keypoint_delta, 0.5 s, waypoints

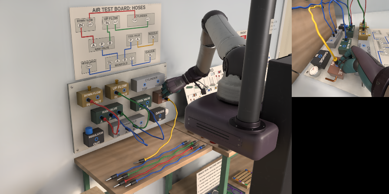R 105 547 1477, -48 69 54, -75 0 -66, 0, tips 13 47 121, 16 56 126, 7 44 73, -10 41 65, -21 39 59. Base. Camera 1604, 0 35 94, 100 0 0

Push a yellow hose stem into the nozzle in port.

R499505502512501511488501490t504475504i499509499m500500501r500500501l500500500 B500500500
